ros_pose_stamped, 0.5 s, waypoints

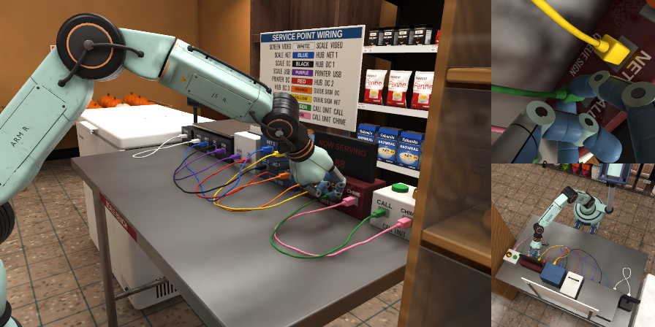R 662 -209 847, 63 0 -77, 77 2 63, 17, tips 0 28 100, 11 0 142, -11 -1 141. Base. Camera 31 -738 1153, 57 77 -28, 81 -59 1
pose: {position: {x: 0.6620, y: -0.2093, z: 0.8468}, orientation: {x: 0.660, y: 0.672, z: 0.237, w: 0.239}}
gripper: {position: 0.0172}
thumb: {thumb_x: 0.0000, thumb_y: 0.0277, thumb_z: 0.1003}
index: {index_x: 0.0108, index_y: -0.0002, index_z: 0.1415}
middle: {middle_x: -0.0112, middle_y: -0.0009, middle_z: 0.1412}
base: {forward: 0.0000, left: 0.0000, turn_left: 0.000}

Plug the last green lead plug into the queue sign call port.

pose: {position: {x: 0.6809, y: -0.2092, z: 0.8470}, orientation: {x: 0.677, y: 0.655, z: 0.230, w: 0.244}}
gripper: {position: 0.0034}
thumb: {thumb_x: 0.0000, thumb_y: 0.0276, thumb_z: 0.1004}
index: {index_x: -0.0080, index_y: -0.0003, index_z: 0.1318}
middle: {middle_x: 0.0071, middle_y: -0.0016, middle_z: 0.1310}
base: {forward: 0.0000, left: 0.0001, turn_left: 0.000}
